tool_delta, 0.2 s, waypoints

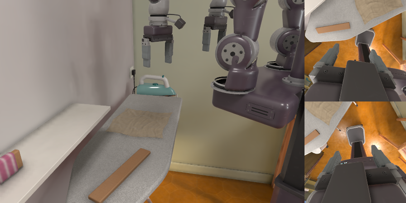R 261 131 948, 0 100 0, 76 0 65, 94. L 21 159 780, 0 100 0, 76 0 65, 94. Base. Camera 1410, 0 37 93, 100 0 0

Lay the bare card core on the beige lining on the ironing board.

R500500500500500500500 L500500500500500500500 B518516447
